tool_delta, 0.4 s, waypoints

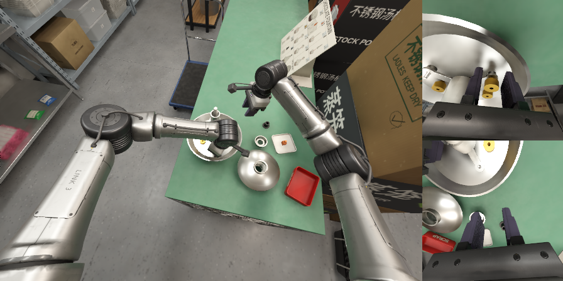R 152 527 392, -19 98 -3, -14 0 99, 33. L 25 624 261, -15 98 11, -58 0 -82, 33. Base. Camera 716, 0 90 43, 100 0 0

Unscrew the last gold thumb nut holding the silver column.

R500500500 L496510500518499589500 B500500500
